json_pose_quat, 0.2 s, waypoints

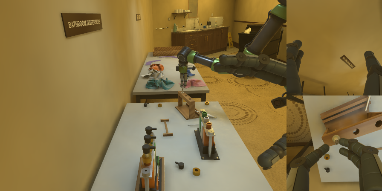R 506 -573 189, 0 0 -100, -6 100 0, 20, tips 0 -19 145, 12 18 147, -12 17 147. L 512 494 522, 96 28 -8, -25 64 -72, 126, tips 0 75 145, 12 -74 147, -12 -74 147. Base. Camera 626 767 653, 11 -92 -37, -99 -10 -7
{"right": {"position": [0.506, -0.573, 0.189], "rotation": [0.001, 0.030, -1.000, -0.001], "gripper": 0.020, "thumb": [0.000, -0.019, 0.145], "index": [0.012, 0.018, 0.147], "middle": [-0.012, 0.017, 0.147]}, "left": {"position": [0.512, 0.494, 0.522], "rotation": [0.654, -0.385, 0.627, -0.176], "gripper": 0.126, "thumb": [0.000, 0.075, 0.145], "index": [0.012, -0.074, 0.147], "middle": [-0.012, -0.074, 0.147]}, "base": [0.000, 0.000, 0.000]}

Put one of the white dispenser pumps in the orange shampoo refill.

{"right": {"position": [0.508, -0.571, 0.172], "thumb": [0.000, -0.020, 0.146], "index": [0.012, 0.019, 0.147]}, "left": {"rotation": [0.653, -0.385, 0.628, -0.176]}}
